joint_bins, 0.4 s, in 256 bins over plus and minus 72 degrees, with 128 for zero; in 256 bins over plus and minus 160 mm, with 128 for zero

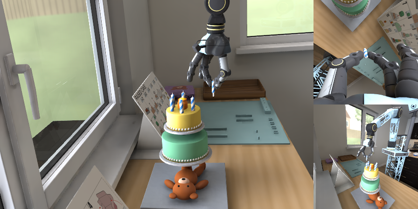R joints -49 33 -24 95 11 51 46, 671 355 1087, 9 -3 -100, 91 -41 9, 7, tips 0 -17 175, 30 94 176, 0 13 178, -30 95 176. Torso joints 557. Camera 235 1447 1398, 51 -81 -31, -86 -51 -9

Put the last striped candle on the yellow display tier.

120 136 127 108 129 142 149 0 128 128 128 128 128 128 128 128 128 128 128 128 128
